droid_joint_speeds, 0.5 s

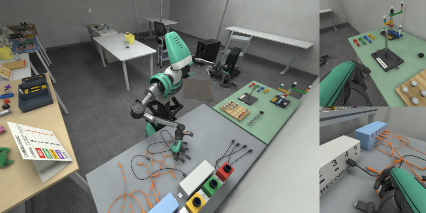R joints 39 85 -52 117 29 -82 149, 471 -480 826, 48 -5 -87, -10 -99 0, 17, tips 17 25 107, 17 69 108, 6 43 74, -10 40 66, -21 39 59. L joints 111 111 -94 130 54 -68 98, 442 470 992, 44 -21 -87, -44 -90 -1, 72, tips 15 12 123, 15 -106 124, 6 -43 75, -10 -40 66, -21 -39 60. Torso joints 213. Base. Camera 615 -952 1748, -44 59 -68, 79 61 2

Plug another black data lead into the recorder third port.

[-0.03, -0.10, -0.03, -0.04, -0.10, 0.00, 0.02, 0.83, 0.000, 0.000, 0.000, 0.000, 0.000, 0.000, 0.000, 0.000, 0.000, 0.000, 0.000, 0.000, 0.000, 0.000, 0.000, 0.00, 0.00, 0.00, 0.00, 0.00, 0.00, 0.00, 0.26, 0.000, 0.000, 0.000, 0.000, 0.000, 0.000, 0.000, 0.000, 0.000, 0.000, 0.000, 0.000, 0.000, 0.000, 0.000, 0.000, 0.000, 0.000, 0.000]
